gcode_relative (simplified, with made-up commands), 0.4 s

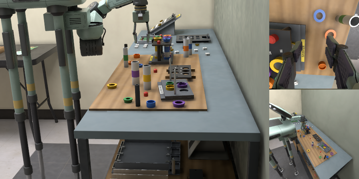R 487 104 147, 0 0 -100, -100 9 0, 51. Base. Camera 385 -1836 502, 2 95 -31, 100 -4 -5

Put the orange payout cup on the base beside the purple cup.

G91 G1 X-13.8 Y90.3 Z-13.2 A-0.4 B-0.2 C4.2 S51.1
